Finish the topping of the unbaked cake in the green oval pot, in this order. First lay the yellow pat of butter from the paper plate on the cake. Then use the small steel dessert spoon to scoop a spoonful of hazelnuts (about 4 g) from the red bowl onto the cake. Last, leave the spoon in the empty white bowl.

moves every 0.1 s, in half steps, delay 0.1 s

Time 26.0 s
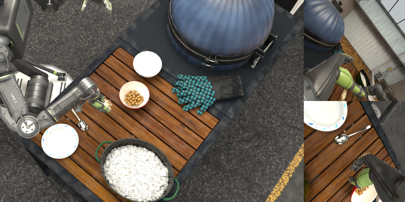C566 R479925420569568476443572539020t515530624i524564626m506565625r490540566l479539560e404878381 L466859516507503400400496493096t515512623i521394624m504394625r487393622l472396602e399922573

R447512511481456521500
R445512510484454522500
R444512508484454522500
R443510507485454523500
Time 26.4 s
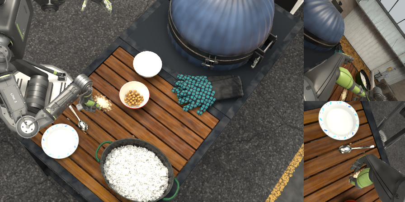C566 R467928423564577490424564506020t515530624i524564626m506565625r490540566l479539560e404877380 L466859516507503400400496493096t515512623i521394624m504394625r487393622l472396602e399922573

R443508502486456525500
R441508499486456525500
R438508498487456527500
R439506495489458526500e498484492
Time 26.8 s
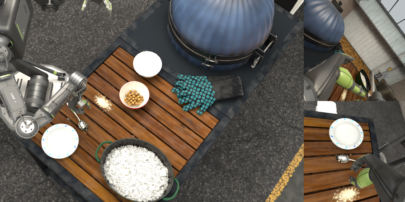C566 R454931423550587501417548472020t515530624i524564626m506565625r490540566l479539560e403876379 L467859516507503400400496493096t515512623i521394624m504394625r487393622l472396602e399922573

R444504495492462524500e502470490
R453500495492468520500e504470491
R467500497494478514500e504482496
R479500497496486511500e504490498
